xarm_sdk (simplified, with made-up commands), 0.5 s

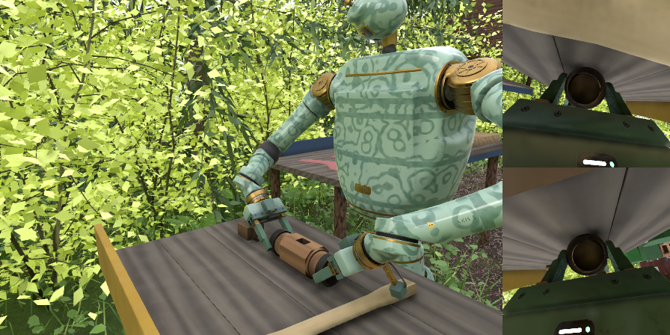R 419 -38 835, -3 74 -67, -100 -3 0, 69. L 410 157 833, 4 -74 -67, 100 4 1, 70. Base. Camera 895 685 1234, -47 -86 -22, -87 49 -4
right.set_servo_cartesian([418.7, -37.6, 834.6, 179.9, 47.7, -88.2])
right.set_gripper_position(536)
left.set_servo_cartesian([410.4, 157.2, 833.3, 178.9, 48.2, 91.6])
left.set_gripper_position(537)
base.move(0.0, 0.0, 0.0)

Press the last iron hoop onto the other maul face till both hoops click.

right.set_servo_cartesian([417.4, -11.1, 834.3, 179.7, 47.7, -88.2])
right.set_gripper_position(459)
left.set_servo_cartesian([411.2, 131.8, 834.0, 179.0, 48.3, 91.6])
left.set_gripper_position(459)
base.move(0.0, 0.1, 0.0)
